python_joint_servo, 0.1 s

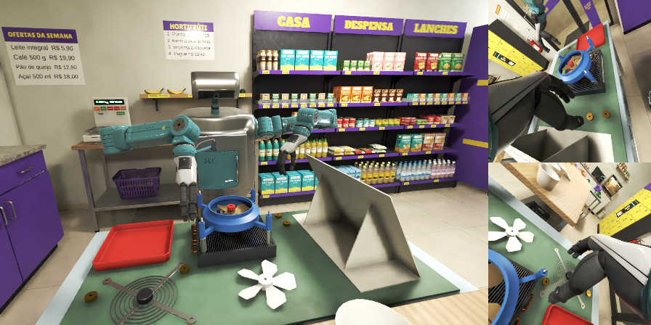R joints 107 29 -83 91 60 -85 68, 630 -127 984, -1 0 -100, 99 -12 -1, 90, tips 15 -6 124, 24 99 125, 6 99 126. L joints 136 78 -109 129 107 -60 -5, 419 238 995, 0 0 -100, -57 82 0, 42, tips 15 -18 124, 24 -75 125, 7 -75 125. Torso joints 211. Base. Camera 1264 -113 1291, -94 20 -28, 21 98 -1
right.servo_j([1.867, 0.501, -1.448, 1.581, 1.054, -1.492, 1.181])
right.gripper.move(0.090)
right.move_thumb(0.015, -0.006, 0.124)
right.move_index(0.024, 0.099, 0.125)
right.move_middle(0.006, 0.099, 0.126)
left.servo_j([2.382, 1.357, -1.904, 2.257, 1.872, -1.042, -0.083])
left.gripper.move(0.042)
left.move_thumb(0.015, -0.018, 0.124)
left.move_index(0.024, -0.075, 0.125)
left.move_middle(0.007, -0.075, 0.125)
torso.move(0.211)
base.move(0.000, 0.000, 0.000)

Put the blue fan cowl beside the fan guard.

right.servo_j([1.881, 0.429, -1.458, 1.675, 1.060, -1.577, 1.347])
right.move_index(0.024, 0.098, 0.125)
right.move_middle(0.006, 0.099, 0.125)
left.servo_j([2.380, 1.357, -1.905, 2.256, 1.870, -1.040, -0.084])
